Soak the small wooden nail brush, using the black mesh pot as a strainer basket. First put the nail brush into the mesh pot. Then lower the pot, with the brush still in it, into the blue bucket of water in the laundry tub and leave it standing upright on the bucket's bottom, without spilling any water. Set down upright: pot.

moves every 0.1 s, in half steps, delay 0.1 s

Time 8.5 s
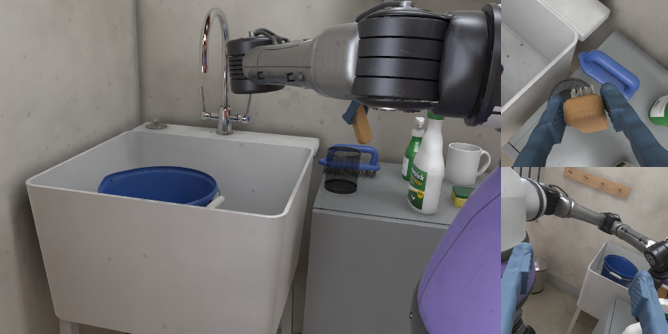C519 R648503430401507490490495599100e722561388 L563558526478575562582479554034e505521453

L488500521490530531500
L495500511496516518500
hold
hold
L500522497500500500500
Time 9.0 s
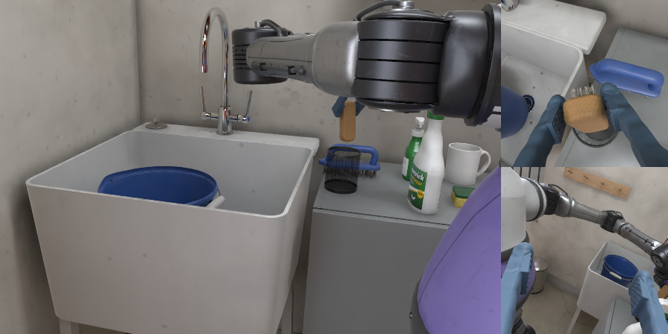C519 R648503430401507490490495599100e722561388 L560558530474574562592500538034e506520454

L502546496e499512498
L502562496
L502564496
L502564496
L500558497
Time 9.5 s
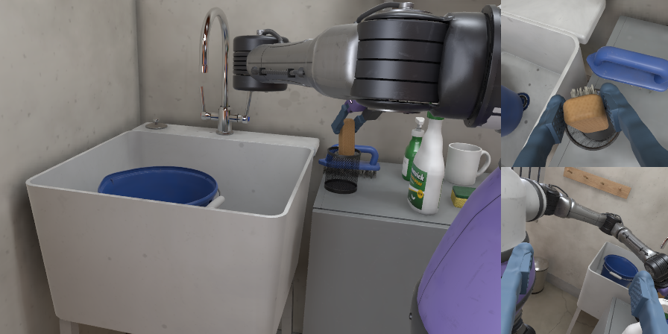C519 R648503430401507490490495599100e722561388 L560572529474574562592500538034e506525454

L500546497
L500534497500502500510
L500518497500502500506
hold
L500500500
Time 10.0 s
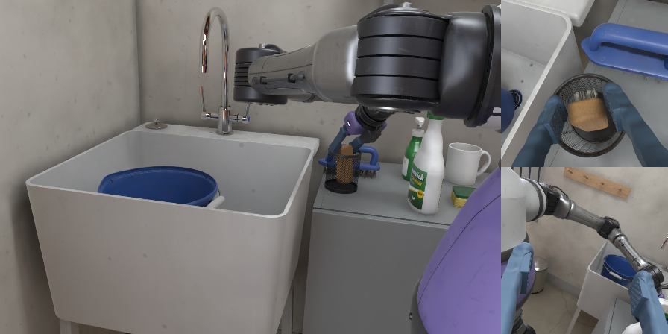C519 R648503430401507490490495599100e722561388 L561581529475574562593500538040e507529453

L500496500
L502478499496500498500
L500462497493498497531
L503472493483500493500
L505490489472500488540
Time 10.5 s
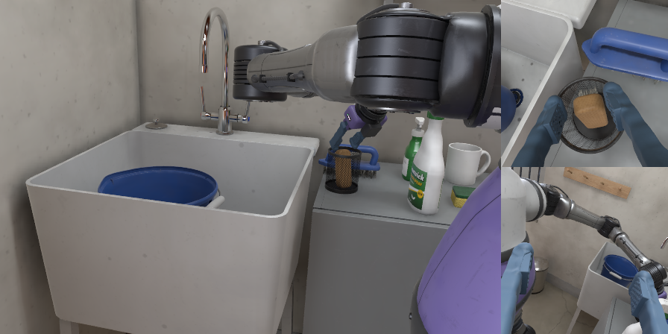C519 R648503430401507490490495599100e722561388 L561576528476577559592500538050e506526453

L504502488466500487538
L508502487466500487500
L506500488472500488500
L506500491479500491500
L504500495488500496500
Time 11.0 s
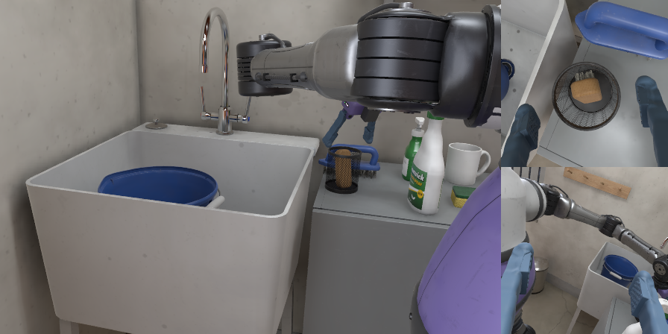C519 R648503430401507490490495599100e722561388 L562576525486593535592500538100e509525455

hold
L499500498500500500500
hold
L498504501
L497518507
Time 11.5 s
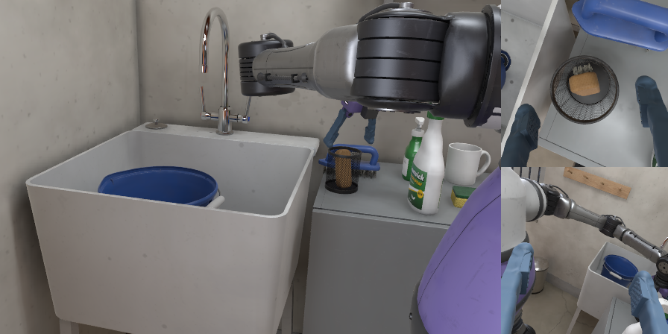C519 R648503430401507490490495599100e722561388 L563576524487594532592500538100e509525455

L496534512
L493542515
L493542515
L496538512
L497532510e504506499
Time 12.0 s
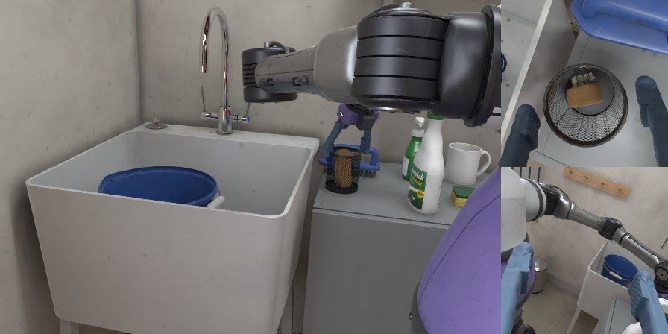C519 R648503430401507490490495599100e722561388 L561586528487594531592500538100e511529455

L496520505
hold
L500500500
L500500500500500500481
hold
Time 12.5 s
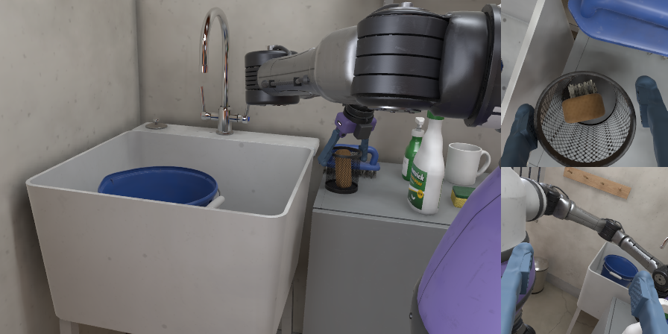C519 R648503430401507490490495599100e722561388 L561589529487594532592500538100e511529455

hold
hold
hold
hold
L500470500500500500490
L500438500
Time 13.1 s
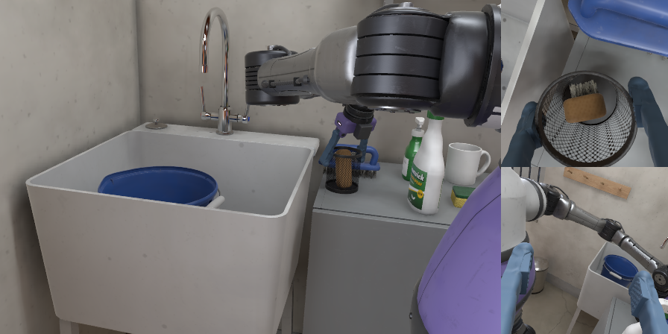C519 R648503430401507490490495599100e722561388 L561587529487594532593500538087e511528455

L494414499
L483408497500498500500
L453424496500492500500
L421448492499488498500
L400476490499486498500
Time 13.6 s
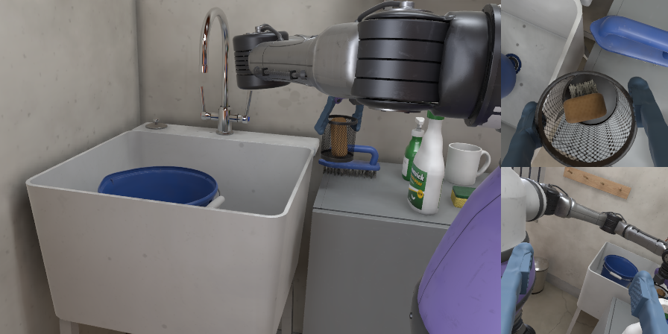C519 R649503430401507490490495599100e722561388 L551567528486594531590500543087e503521453

L393492490500486500500e439490465
L393500487498486501500e442490463
L391498489498484501500
L391498489500484500500
L391500489500484500500
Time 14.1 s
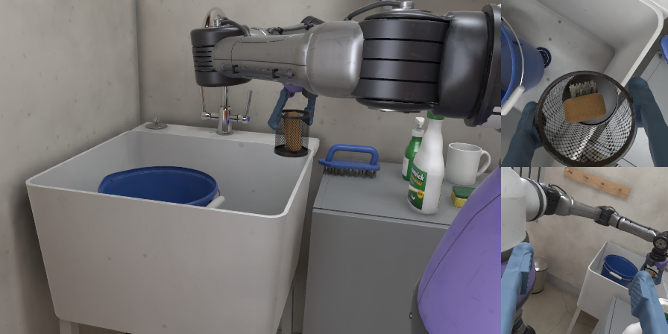C519 R648503430401507490490495599100e722561388 L521566525482594528583500555087e487519442

L391500489500484500500
L391500489498486501500
L391500489500486500500
L391500489501484502500
L391502489501484502500
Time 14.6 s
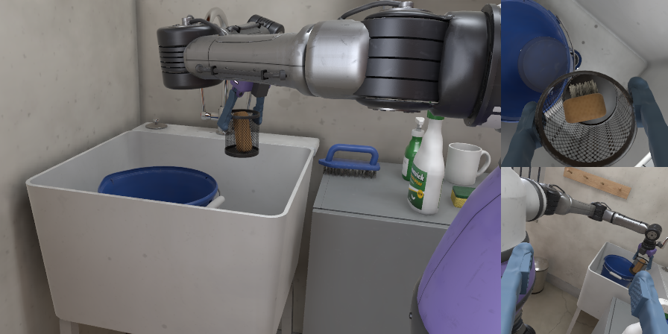C519 R648503430401507490490495599100e722561388 L491566522478594525575500567087e478518432

L393508490501484502500
L394514489500486500500
L394520489500486500500e486494480
L396528488501486502500
L401532489501486502500
